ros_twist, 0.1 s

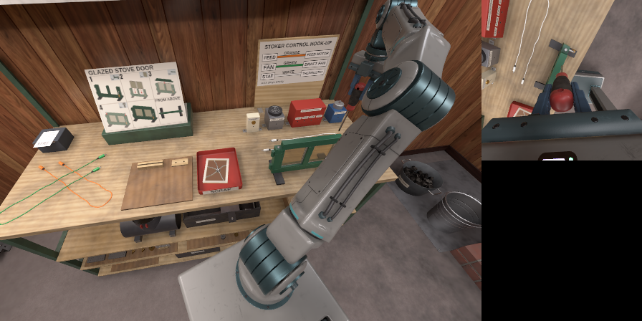R 345 -531 405, -1 0 -100, -98 -18 1, 31. Base. Head -28 50. Camera -9 113 779, 57 -30 -77, -47 -88 0

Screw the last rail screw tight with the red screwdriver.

twist: {linear: {x: -0.024, y: -0.066, z: -0.092}, angular: {x: 0.03, y: -0.01, z: 1.19}}
gripper: {position: 0.022}
cmd_vel: {linear: {x: 0.000, y: 0.000}, angular: {z: 0.00}}
head: {pan: 0.00, tilt: 0.00}
